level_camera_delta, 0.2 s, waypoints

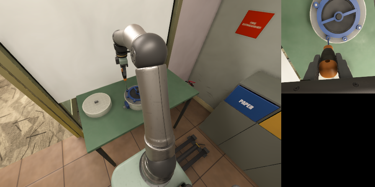R -114 425 604, 0 100 0, 27 0 -96, 31. Base. Camera 723, 0 73 68, 100 0 0

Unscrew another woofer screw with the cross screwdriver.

R501502499500440500490
